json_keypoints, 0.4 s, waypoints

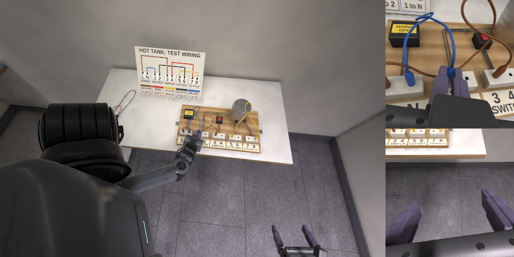R 494 -101 1062, 33 68 -65, 94 -32 14, 94. L 348 438 908, 58 68 -45, 76 -65 0, 10. Base. Head 71 63. Camera 181 60 1770, 15 43 -89, 95 -33 0
{"right": {"points": [454.4, -183.4, 1140.0, 440.6, -83.1, 1053.9, 547.4, -119.6, 1069.7]}, "left": {"points": [278.0, 356.5, 962.3, 359.1, 427.7, 907.8, 336.2, 447.4, 907.7]}, "base": [0.0, 0.0, 0.000], "head": [1.238, 1.099]}

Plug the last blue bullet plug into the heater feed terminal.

{"right": {"points": [454.5, -183.2, 1139.8, 440.7, -82.9, 1053.7, 547.5, -119.4, 1069.5]}, "left": {"points": [272.6, 354.5, 946.6, 349.7, 429.0, 891.7, 334.4, 442.1, 891.8]}, "head": [1.236, 1.099]}
